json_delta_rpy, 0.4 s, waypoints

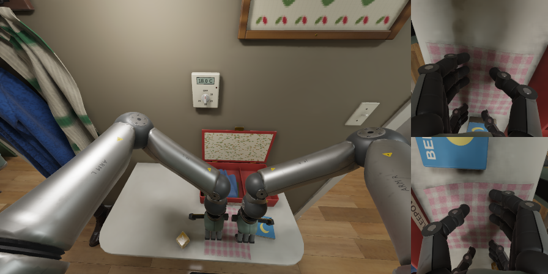R 348 -143 33, 0 0 -100, -100 0 0, 31, tips 0 -25 145, 23 24 147, 0 23 147, -23 23 146. L 351 -19 33, 0 0 -100, 100 -1 0, 31, tips 0 25 145, 23 -24 147, 0 -24 147, -23 -24 147. Base. Camera 140 3 717, 77 4 -64, 5 -100 0

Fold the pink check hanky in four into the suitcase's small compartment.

{"right": {"position": {"x": 1.6, "y": -0.7, "z": -10.8}, "rotation": {"roll": 0.2, "pitch": 0.8, "yaw": 0.0}, "thumb": {"thumb_x": 0.0, "thumb_y": -0.8, "thumb_z": 0.0}, "index": {"index_x": 0.0, "index_y": 0.6, "index_z": 0.0}, "middle": {"middle_x": 0.0, "middle_y": -0.1, "middle_z": 0.1}, "ring": {"ring_x": 0.0, "ring_y": -0.1, "ring_z": 0.1}}, "left": {"position": {"x": 1.5, "y": -0.5, "z": -11.7}, "rotation": {"roll": 0.1, "pitch": 0.8, "yaw": 0.0}, "thumb": {"thumb_x": 0.0, "thumb_y": 0.7, "thumb_z": -0.1}, "index": {"index_x": 0.0, "index_y": -0.7, "index_z": 0.0}, "middle": {"middle_x": 0.0, "middle_y": 0.1, "middle_z": 0.0}, "ring": {"ring_x": 0.0, "ring_y": 0.1, "ring_z": 0.0}}, "base": {"forward": 0.0, "left": 0.4, "turn_left": 0.0}}
